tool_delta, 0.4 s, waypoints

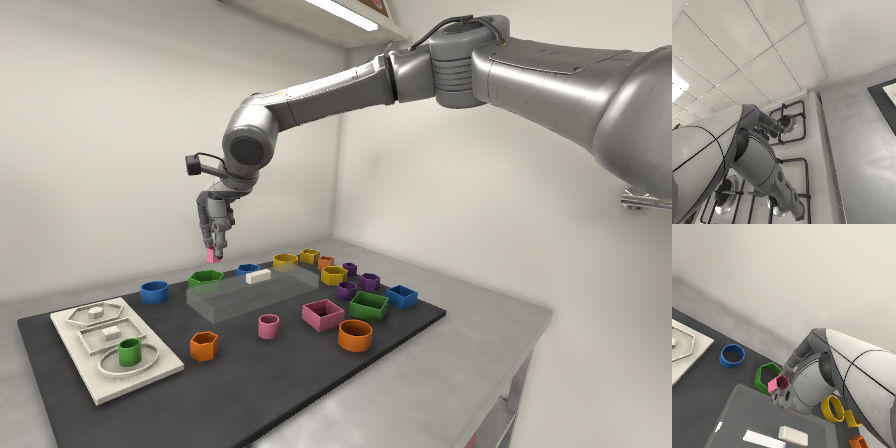R -209 211 622, 0 100 0, -63 0 78, 11, tips 15 31 134, 17 67 135, 7 48 68, -11 46 60. L -363 65 124, 0 100 0, 95 0 -30, 104, tips 9 10 133, 25 -112 135, 7 -113 135, -11 -113 131. Base. Camera 320, 2 23 97, 100 -9 0

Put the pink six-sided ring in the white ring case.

R595496500500501492489t501511497i502489497m500500500r500501499 L500500500 B500500500
